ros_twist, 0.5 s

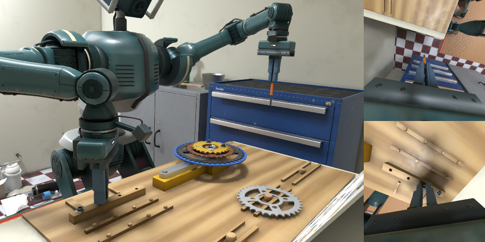R 406 -339 41, 0 0 -100, 65 -76 0, 10. L 408 346 233, 0 0 -100, -100 -3 0, 4. Base. Camera 875 -647 321, -64 73 -23, 75 67 4

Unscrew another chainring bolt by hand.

right_twist: {linear: {x: 0.000, y: 0.000, z: 0.026}, angular: {x: 0.00, y: 0.00, z: 0.00}}
right_gripper: {position: 0.019}
left_twist: {linear: {x: 0.000, y: 0.000, z: 0.000}, angular: {x: 0.00, y: 0.00, z: 0.00}}
left_gripper: {position: 0.000}
cmd_vel: {linear: {x: 0.000, y: 0.000}, angular: {z: 0.000}}
